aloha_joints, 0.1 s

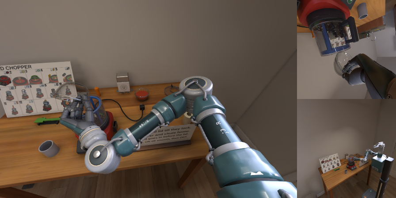R joints 89 10 -105 127 -18 -86 -25, 471 170 286, 89 2 46, 19 90 -40, 0, tips 15 40 124, 23 52 125, 6 53 124, -10 43 56, -22 42 50. Torso joints 689. Base. Camera 137 -13 557, 74 -11 -67, -15 -99 0
[1.548, 0.176, -1.826, 2.214, -0.320, -1.495, -0.441, 0.00, 0.015, 0.040, 0.124, 0.023, 0.052, 0.125, 0.006, 0.053, 0.124, -0.010, 0.043, 0.056, -0.022, 0.042, 0.050, 0.689, 0.000, 0.000, 0.000]

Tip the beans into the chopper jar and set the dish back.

[1.547, 0.176, -1.826, 2.214, -0.324, -1.495, -0.440, 0.00, 0.022, 0.086, 0.093, 0.018, 0.030, 0.113, 0.004, 0.030, 0.108, -0.010, 0.043, 0.055, -0.022, 0.042, 0.050, 0.689, 0.000, 0.000, 0.000]
